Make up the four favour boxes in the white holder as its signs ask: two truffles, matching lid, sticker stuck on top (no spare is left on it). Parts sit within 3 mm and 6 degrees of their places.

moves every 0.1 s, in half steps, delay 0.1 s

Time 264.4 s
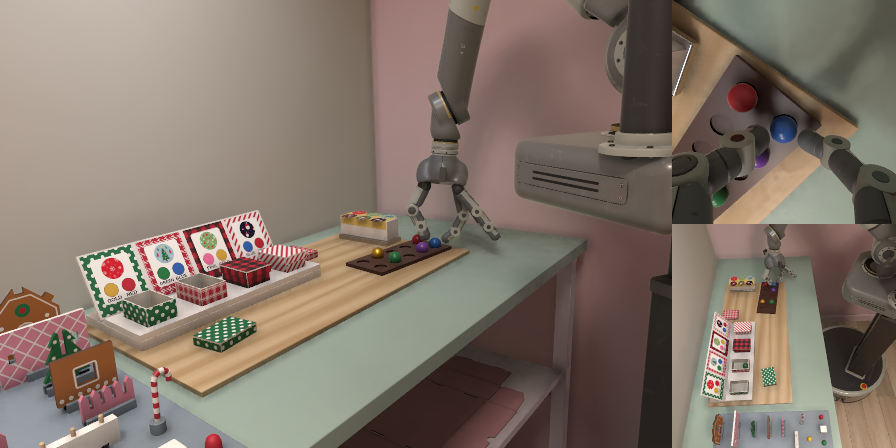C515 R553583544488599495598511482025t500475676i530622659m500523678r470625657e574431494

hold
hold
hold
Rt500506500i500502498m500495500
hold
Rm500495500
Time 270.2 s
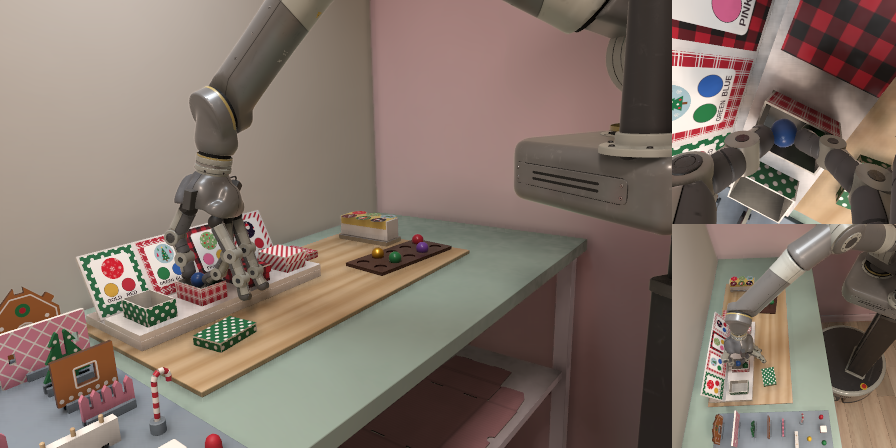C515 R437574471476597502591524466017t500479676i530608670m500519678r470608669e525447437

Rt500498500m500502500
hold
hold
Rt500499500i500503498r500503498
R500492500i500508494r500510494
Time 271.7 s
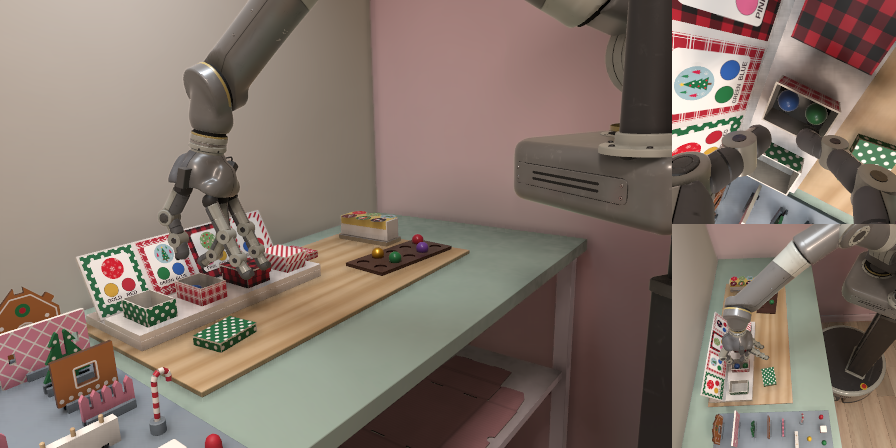C515 R436565469476597502591524465022t500476676i530620662m500521678r470620661e527442434

R497478502515460496500t500477500m500523500r500503497
R496480505521444494500t500473500m500526500r500503497e506492508
R496486508525436494500t500471499m500528499r500507494e506494508
R493488508527434492500t500471499m500528499e502498503
R492490509526436491500t500470499m500528499
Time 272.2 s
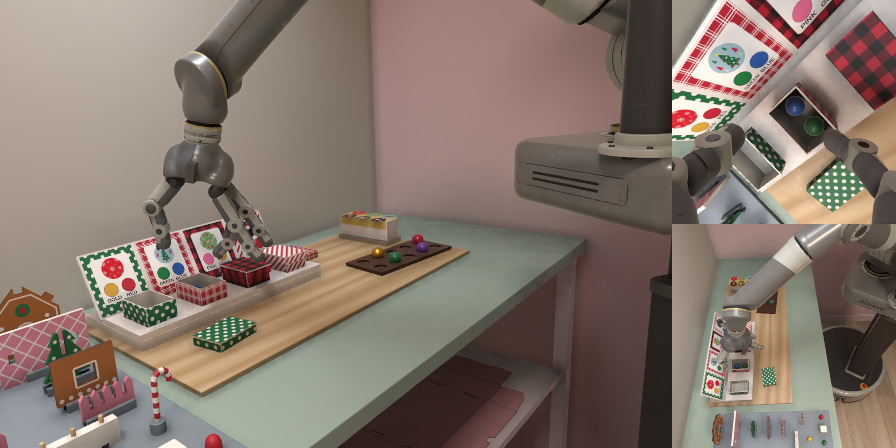C515 R435561471477597508597522510080t500448677i530624657m500551679r470618663e529441435

R490492510524436489500t500470499m500525500r500503497
R491496512523436488500t500476500m500519501
R491496512524436485500t500484499m500513500
R491496512524436485500t500494500
R490498510524436485500t500498499
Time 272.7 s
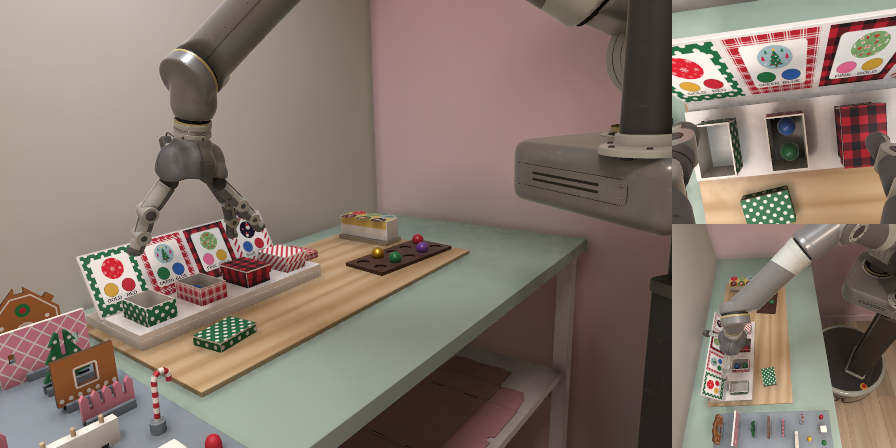C515 R433559474480596518572502569152t500409676i530625657m500588679r470624657e528442436

R491500512522436483500
R490500513521436482500
R490500513523436480500t500499500
R491502512522436479500
R490504510520438477500
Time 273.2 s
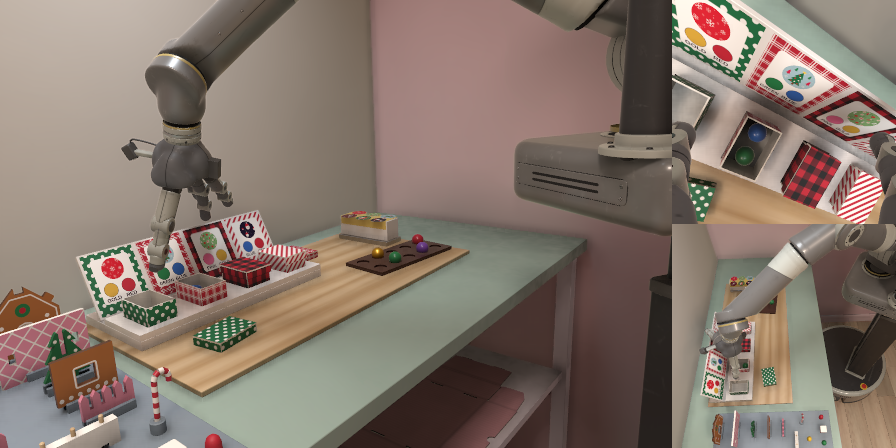C515 R430559478482595527516475596152t500407676i530625657m500590678r470625657e526445437

R492506513520438477500
R493508510520438477500
R493510508521438474500
R494514505519442476500
R495520504516452478500
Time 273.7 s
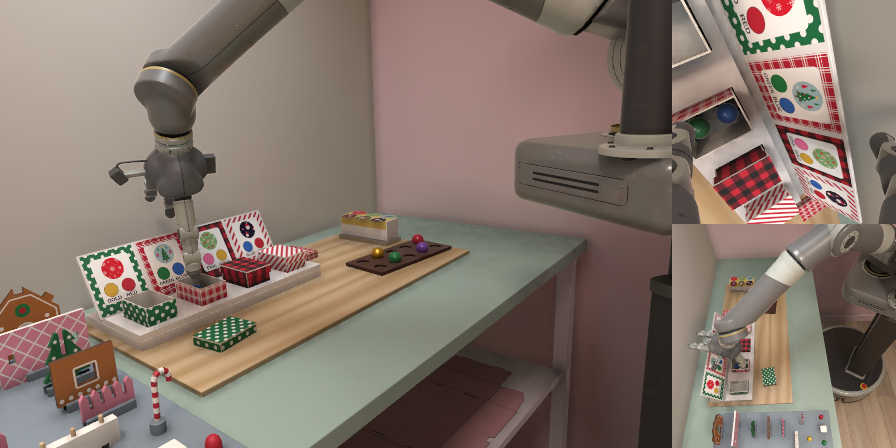C515 R428561480485592536453461579152t500407676i530625657m500590678r470625657e523450438

R500516503511466484500
R500506500505486494500
R503500500502498499500
hold
hold
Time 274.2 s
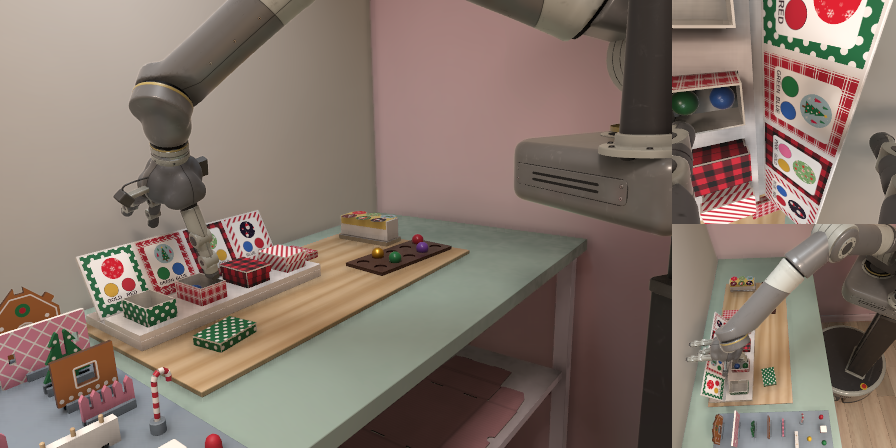C515 R427564481486591540430462560152t500407676i530625657m500590678r470625657e522453438

R500502500
R498506501
R498510501
R500512503
R501512502
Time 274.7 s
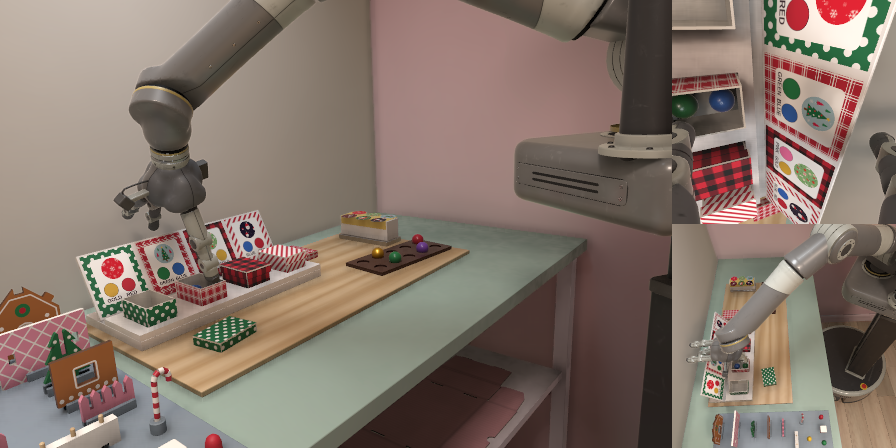C515 R427566481486591540430462560152t500407676i530625657m500590678r470625657e521454438

R500510500
R500510500
R500510500
R500508500
R498502501
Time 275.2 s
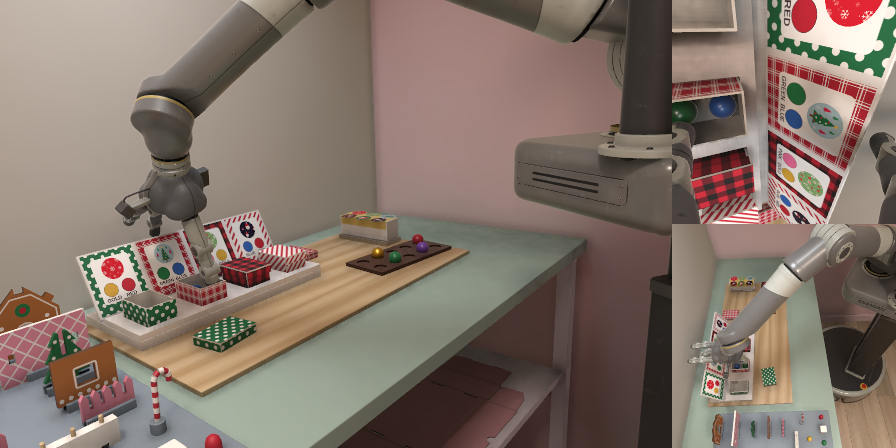C515 R427569481486591540430462560152t500407676i530625657m500590678r470625657e521456438

R497500502
R496500501
R496500501
hold
hold
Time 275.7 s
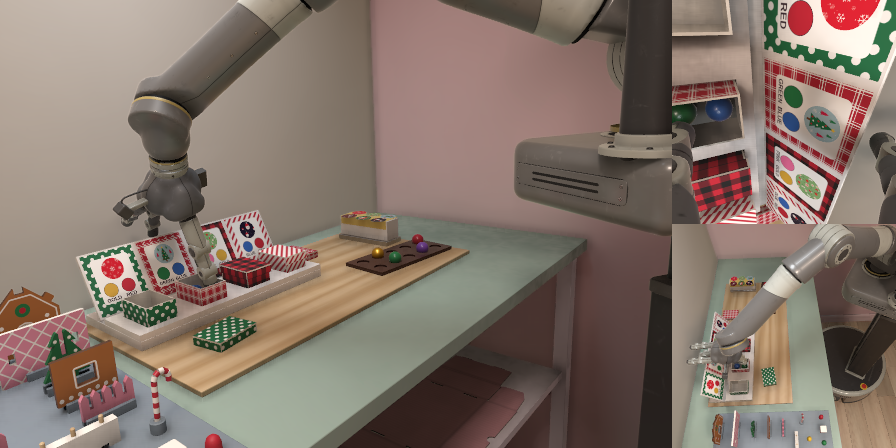C515 R426569482486591540430462560152t500407676i530625657m500590678r470625657e520457439

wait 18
R500492500
R501482502498498501500
R506462505
R512448509
R508460507
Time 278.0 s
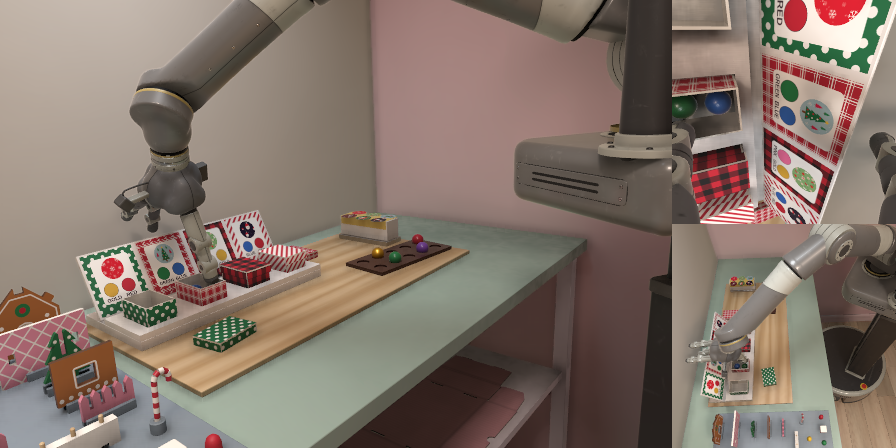C515 R426565482485591539429463560152t500407676i530625657m500590678r470625657e522454439

hold
hold
hold
R511482514496516505500t500504500m500496500
R522468529490534513500t500512500m500488500
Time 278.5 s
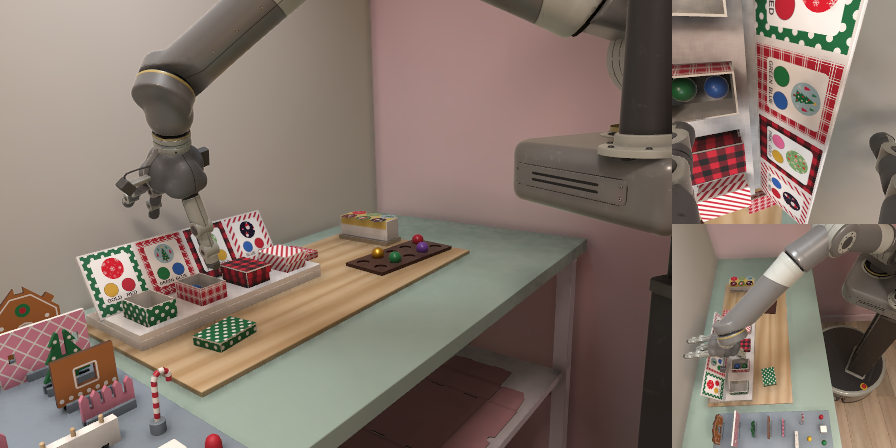C515 R427560483485591539429463560152t500407676i530625657m500590678r470625657e523450440

R534468545483552518500
R545476556480566520500t500510499m500490499
R546482561481570522500t500508499m500490499
R546488561481570522500t500507500m500489500
R546490561482572519500t500507500m500488500
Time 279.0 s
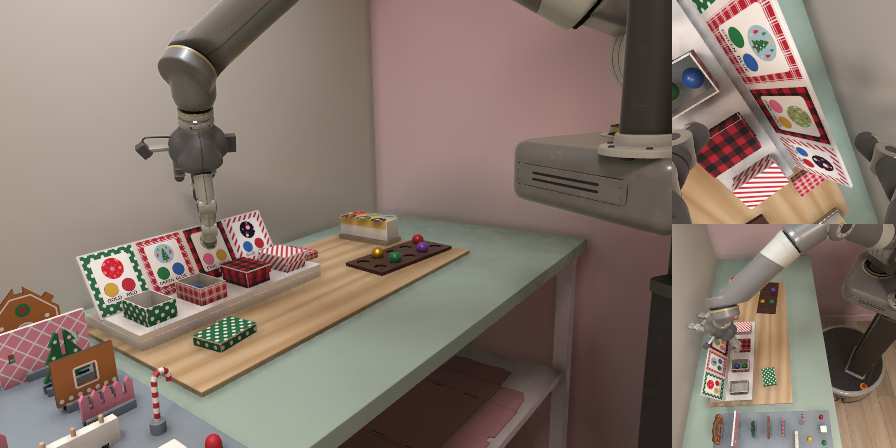C515 R437553495488594533476465591130t500421676i530625657m500574678r470625657e529443446

R546492561482572516500t500507500m500487500
R547494562482572516500t500507500m500489500
R548496561484572515500t500508500m500495500
R547494562485572514500t500508499m500496500
R546496561485574514500t500509499m500498500
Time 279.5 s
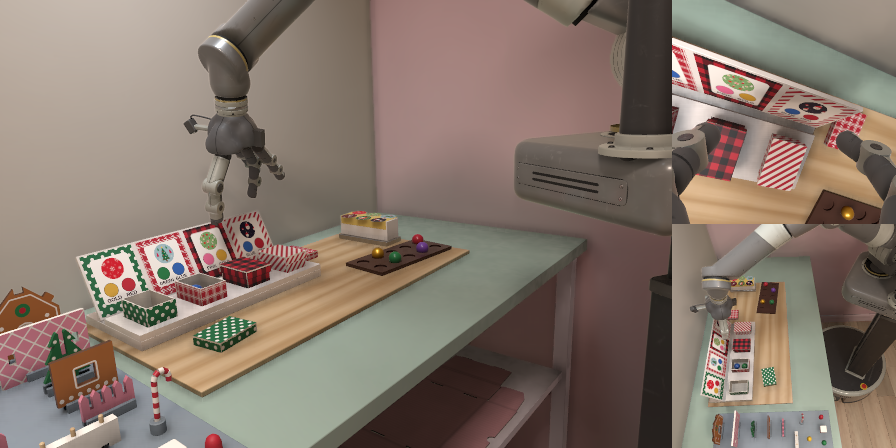C515 R450551512491597523546483587104t500431676i530625657m500558678r470625657e533439454

R546500561486574511500t500503500
R547504562484574509500i500497503m500493500r500497503e506510538
R544514559486574508500t500501500i500500501m500499500r500501500e504514539
R544524559486574505500t500505500e500522533
R540534553486574505500i500501499m500503500r500501499
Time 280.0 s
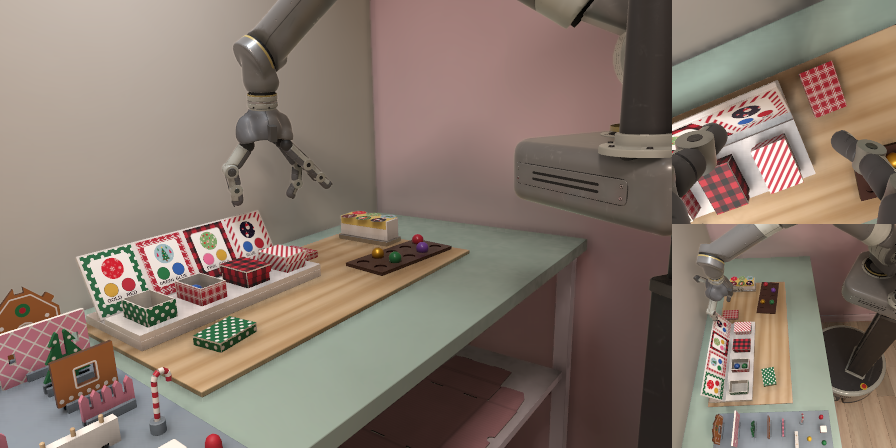C515 R463552529495599514594500535094t500436676i530624658m500553678r470624658e535441463

R536544548488574504500
R530556540490576503500i500502498
R524564532488576501500i500503497
R517570522490574500500
R509572516492566499500
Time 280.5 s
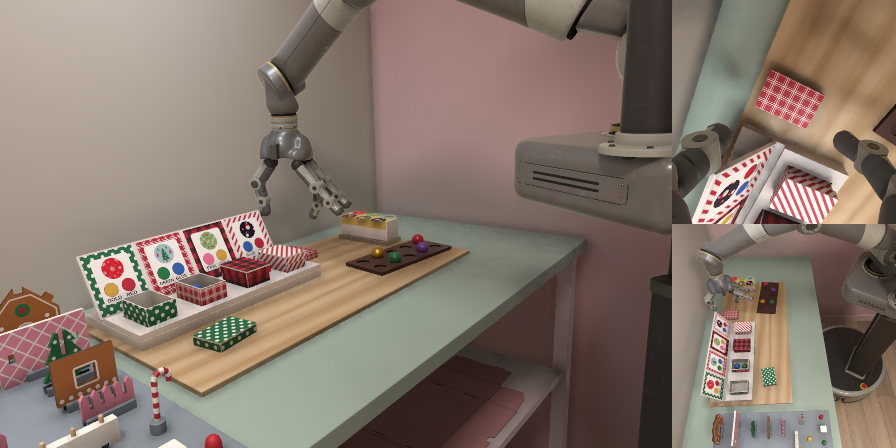C515 R472566541498600504593503462092t500441676i530622659m500556678r470623658e531453471

R505568506494540499500
R501556502i500504496
R501532502
hold
hold
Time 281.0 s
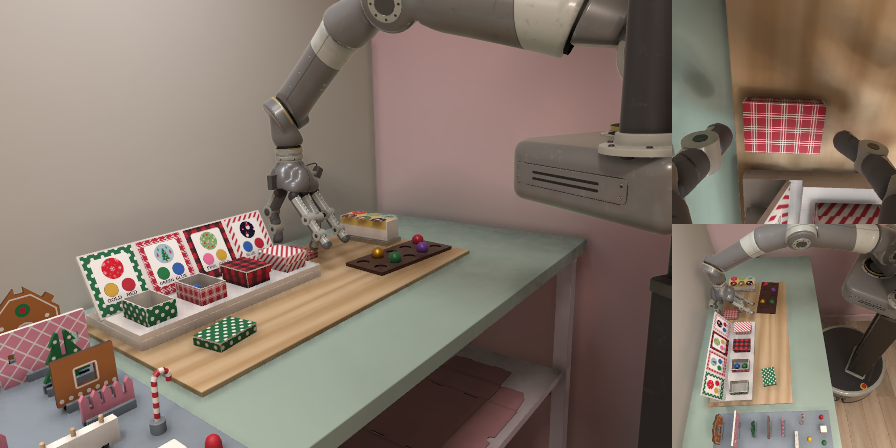C515 R473582543500600500576500435091t500441676i530622659m500556678r470623658e528466475

hold
R500506497
R501512494
R500518497
R500520500
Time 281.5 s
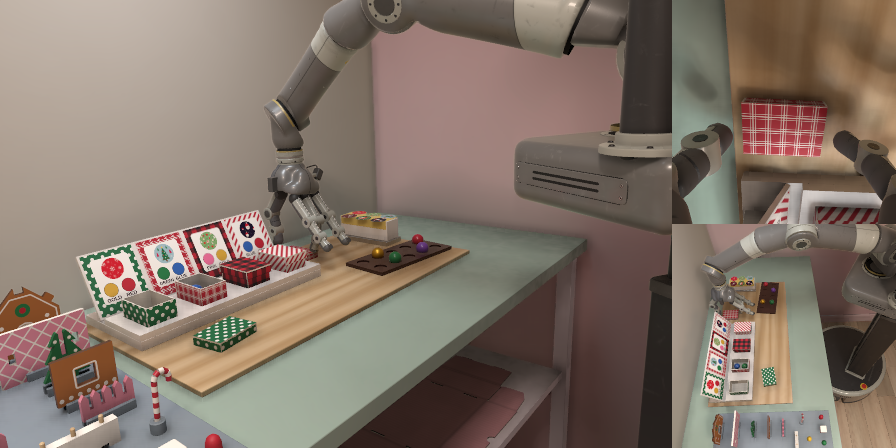C515 R473583542500600500576500435091t500441676i530622659m500556678r470623658e528466475

R500518500
R500512500
R500506500
hold
hold
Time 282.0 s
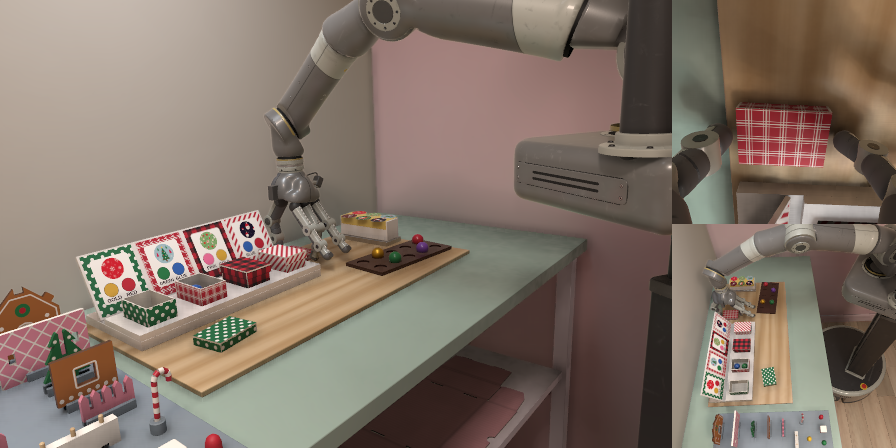C515 R473587542500600500576500435091t500441676i530622659m500556678r470623658e527469475

hold
Rt500508500i500503498m500491500
Rt500511500m500489500
Rt500501500m500498500
Rt500504500i500498502m500494500r500499500
Rt500504499i500493506m500492499r500495504
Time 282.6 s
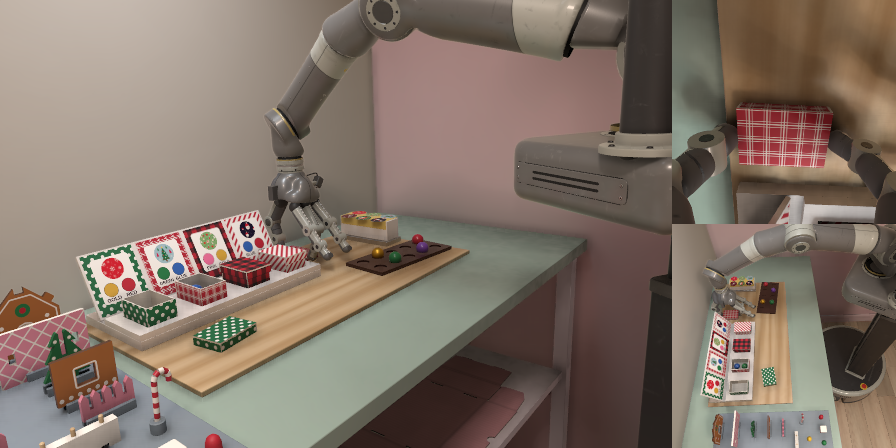C515 R473587542500600500576500435080t500447676i530624657m500550678r470623658e527469475

Rt500506499m500491499r500492506
R500488500t500507499i500492506m500491499r500493505
R500470500t500507500i500492506r500496503
R500442500i500492506
R502414499i500492505r500502499
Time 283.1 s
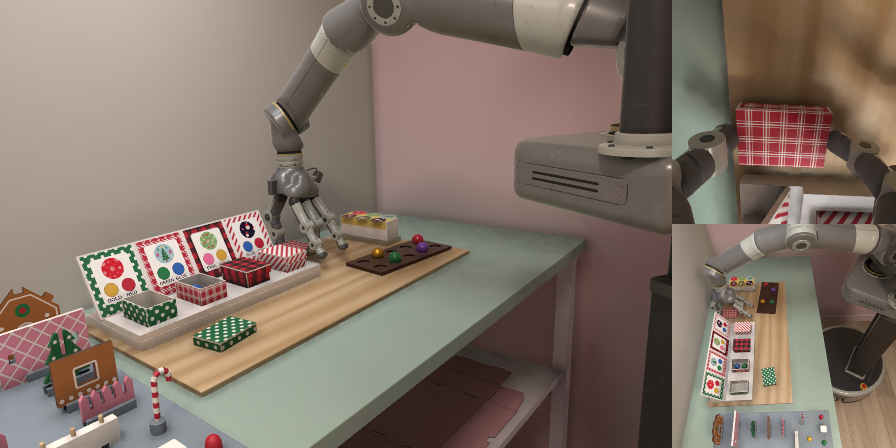C515 R473582542499600500576500435076t500448676i530614666m500548678r470608670e527467475

R500396497502496499500t500506500i500492505
R497394492502488499500
R494412489500470500500i500493504
R495442486497446500500
R495462486497430500500
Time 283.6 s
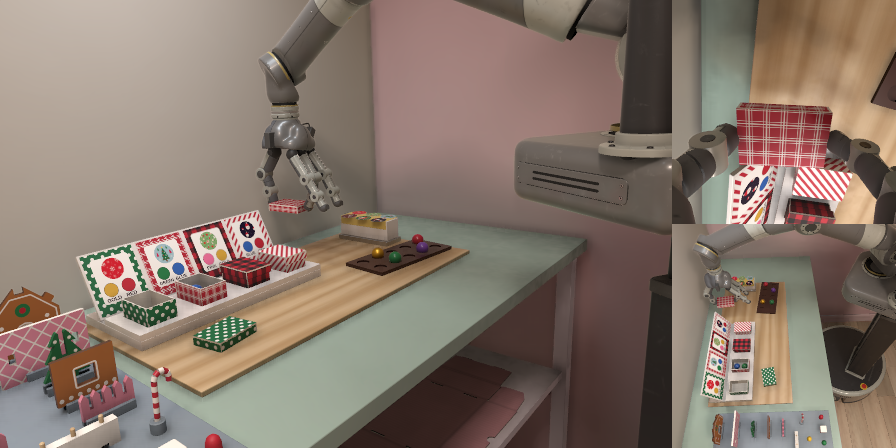C515 R472557540499600501586501449076t500448676i530603673m500548678r470610669e532452470

R490468483500426500500i500497501r500499500
R490472477500426500500
R488474474497426500500i500497501r500498501
R487480472497426500500r500495503
R484486469498424501500r500494504
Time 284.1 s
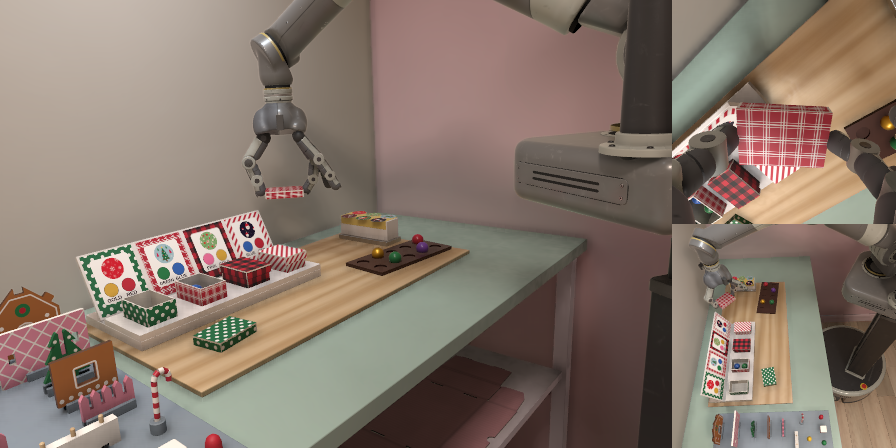C515 R469549535499600499598501518076t500448676i530598675m500548678r470608670e536445471

R484492465497426500500
R484496465497426500500
R482502466498426501500
R484504465500426500500r500501499
R484504465499426498500
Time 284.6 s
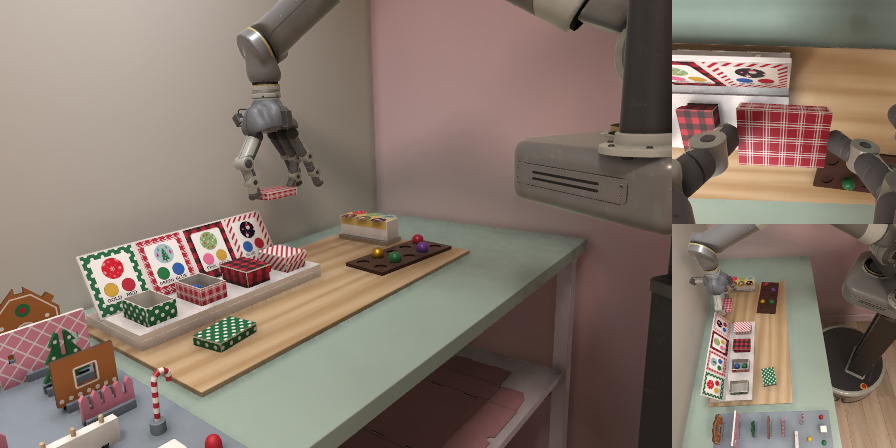C515 R465548525500600498561502579076t500448676i530598675m500548678r470603673e538443471

R482504466497426500500
R483506468497426500500r500498501
R485506466499426498500
R484506465499426498500
R484504465499426498500
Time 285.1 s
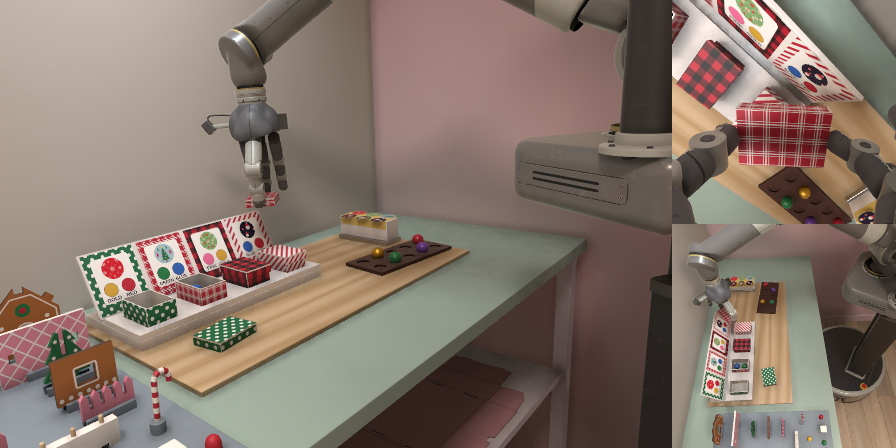C515 R460549516503600498494502600076t500448676i530598675m500548678r470602673e537444471

R488504474500444500500
R496502488500474500500
hold
hold
hold
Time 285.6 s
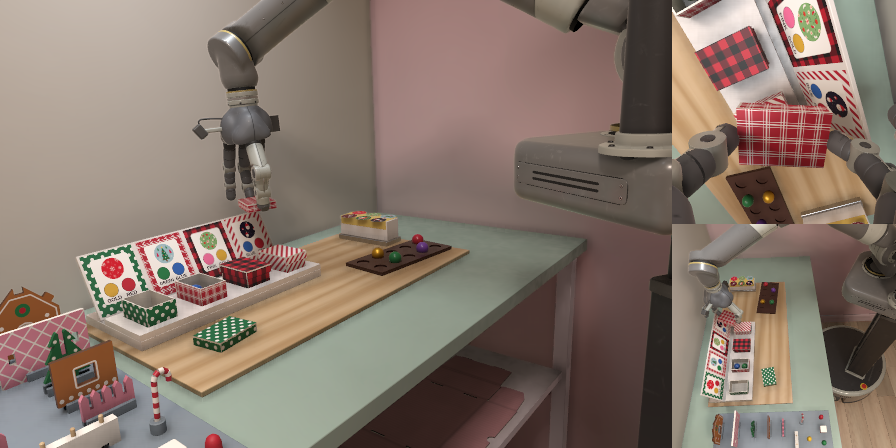C515 R458550511505600499461503592076t500448676i530598675m500548678r470601674e537444470

R494502485500468500500
R486504471500436500500
R482506463499424498500
R484506465500424497500
R484506465502426499500
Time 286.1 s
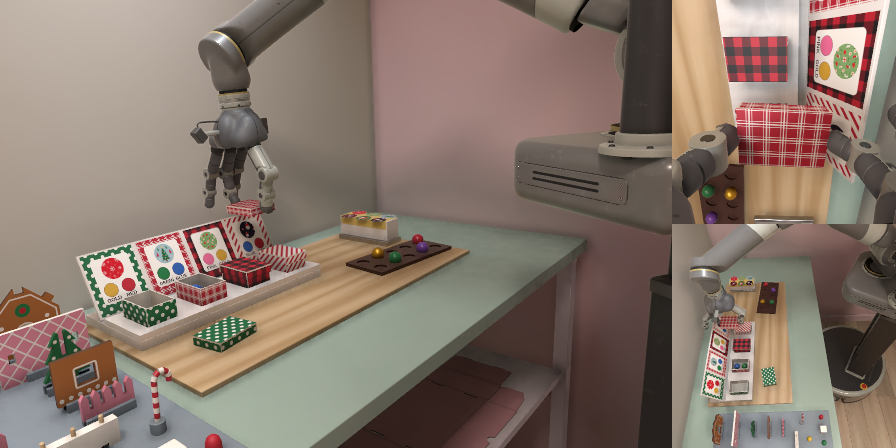C515 R455551506505600500429503570076t500448676i530597675m500548678r470601674e536444470

R484504465500426500500
R484504465500426500500
R485506466502426499500
R484506465502426499500
R485506464500426500500
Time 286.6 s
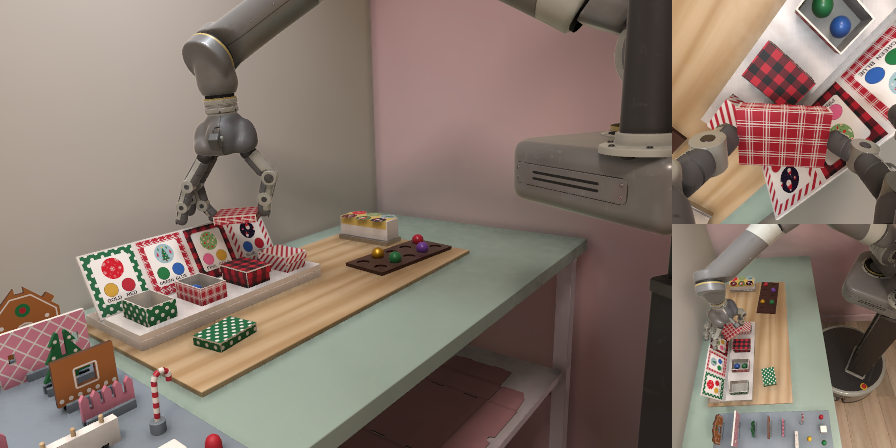C515 R450553495504600506400504498076t500448676i530598675m500548678r470601674e535444468

R486506465500426500500
R485504466502426499500
R485504466502426499500
R484506465500426500500e502506509
R485506466500426500500e501506512
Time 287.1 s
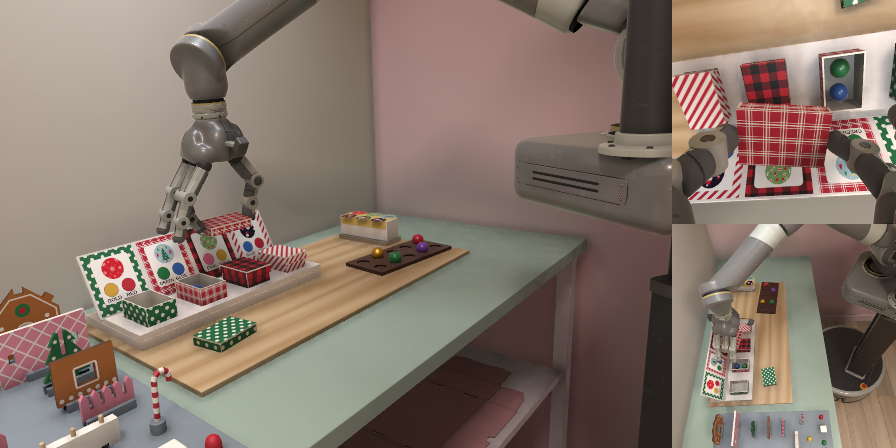C515 R446554486500600508427505432076t500448676i530597675m500548678r470601674e535444468

R486506468500426500500
R485508466501426502500
R485512466501426502500
R487514470501426502500
R487518472501426502500
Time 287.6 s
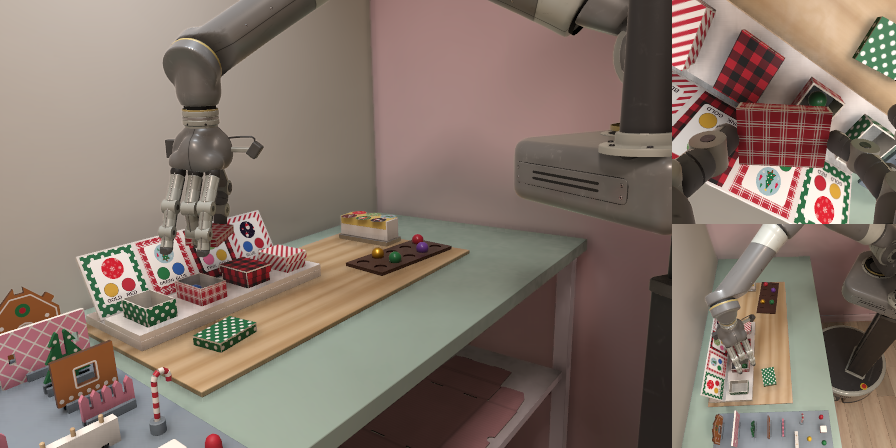C515 R441557476494600506490506401076t500448676i530597675m500548678r470601674e535446470

R488524474500426500500
R489528478498426501500
R491532484500426503500
R494536489500428503500
R497538492498444501500
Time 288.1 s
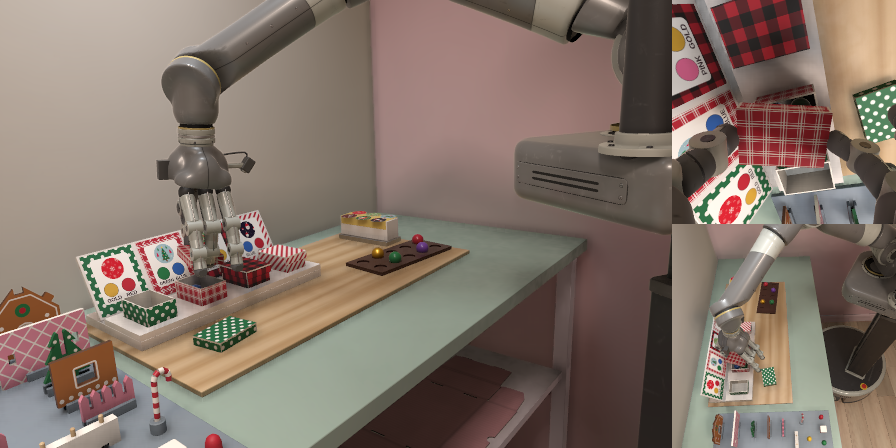C515 R438565470491600501558506419076t500448676i530597675m500548678r470601674e534452474

R498538497498464501500
R500524497500482500500
hold
hold
hold
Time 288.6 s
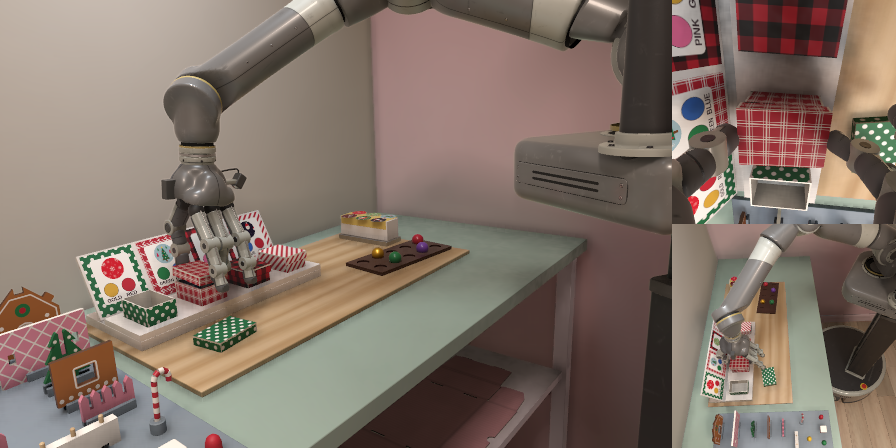C515 R438571469491600498576506435076t500448676i530597675m500548678r470601674e532458477

R501500502500500500500
R503502500500498503500
R504504502
R504504502
R501504502
R497504500
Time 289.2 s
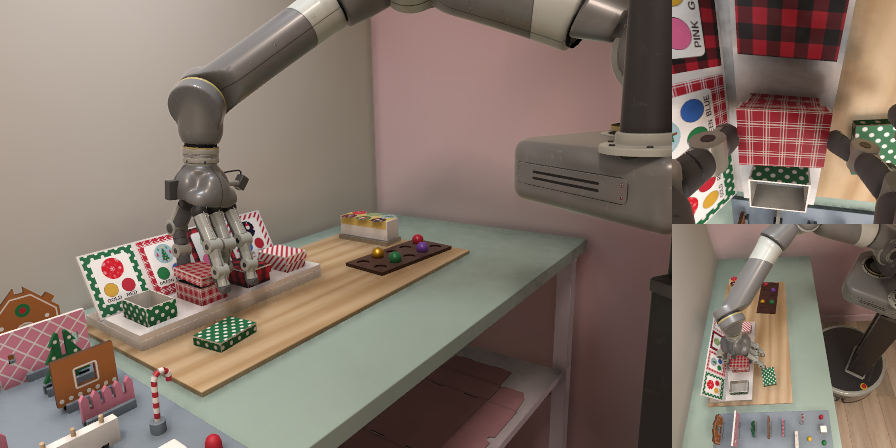C515 R438572470489599498576507435076t500448676i530597675m500548678r470601674e533457478

R494504499
R494506499501500494500
R497508500503500490500
R496512498503500490500
R499512498503500490500
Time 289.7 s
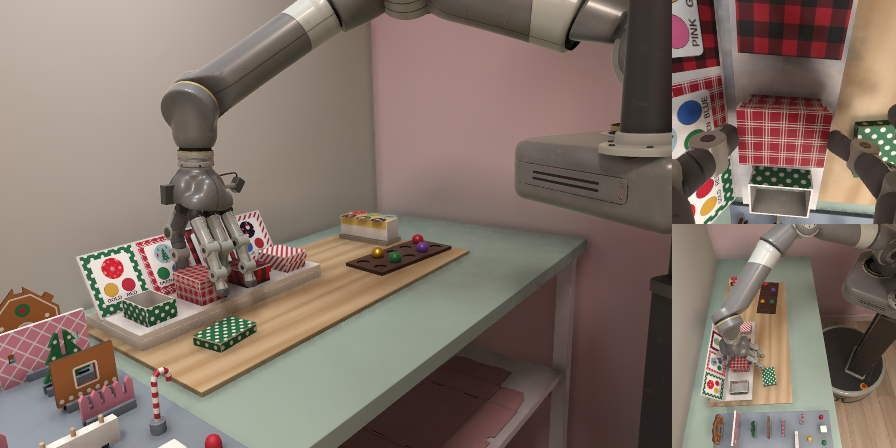C515 R437574470493600499576504435076t500448676i530597675m500548678r470601674e531460476

R500510500502500493500
R500512500
R502510499
R503508500
R500506500
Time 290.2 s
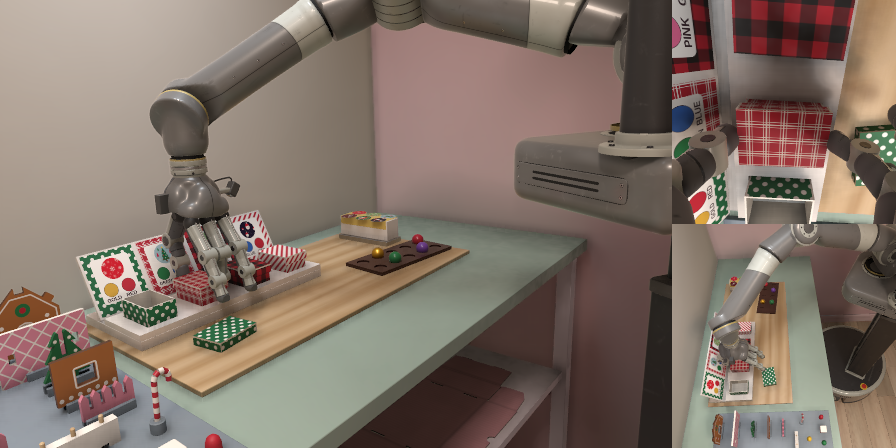C515 R437576469498600500576502435076t500448676i530597675m500548678r470601674e528464474

R500506500
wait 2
R500502500t500504500m500495500r500499500
R500500500t500501500m500499500r500499500
R500494500t500499500m500501500r500501500
R500484500t500497500m500502500r500501500
